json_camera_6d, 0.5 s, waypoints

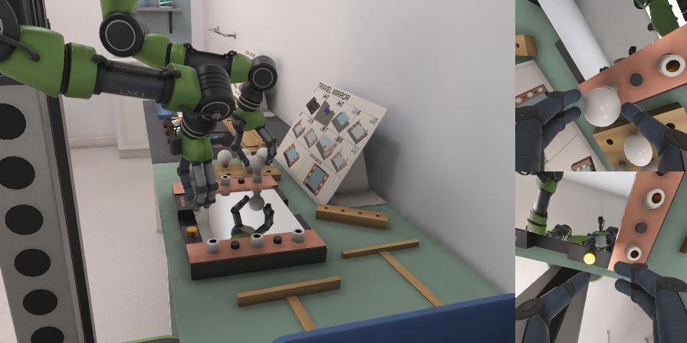R -125 54 865, -2 93 37, 58 31 -75, 31, tips 0 -24 145, 12 23 146, -12 23 146. L 0 -31 1166, 23 94 27, -90 10 41, 47, tips 0 33 145, 12 -32 147, -12 -31 147. Base. Camera 505, 3 -93 -37
{"right": {"position": [-0.125, 0.054, 0.865], "rotation": [0.812, -0.199, 0.549, 0.584, 0.311, -0.750], "gripper": 0.031, "thumb": [0.000, -0.024, 0.145], "index": [0.012, 0.023, 0.146], "middle": [-0.012, 0.023, 0.146]}, "left": {"position": [0.000, -0.031, 1.166], "rotation": [-0.360, 0.337, -0.870, -0.905, 0.100, 0.414], "gripper": 0.047, "thumb": [0.000, 0.033, 0.145], "index": [0.012, -0.032, 0.147], "middle": [-0.012, -0.031, 0.147]}, "base": [0.000, 0.000, 0.000]}

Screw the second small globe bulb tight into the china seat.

{"right": {"position": [-0.125, 0.054, 0.865], "rotation": [0.812, -0.199, 0.549, 0.584, 0.311, -0.750], "gripper": 0.030, "thumb": [0.000, -0.024, 0.145], "index": [0.012, 0.024, 0.146], "middle": [-0.012, 0.023, 0.146]}, "left": {"position": [0.000, -0.031, 1.164], "rotation": [0.754, 0.254, -0.606, -0.639, 0.499, -0.585], "gripper": 0.047, "thumb": [0.000, 0.033, 0.145], "index": [0.012, -0.032, 0.147], "middle": [-0.012, -0.031, 0.147]}, "base": [0.000, 0.000, 0.000]}
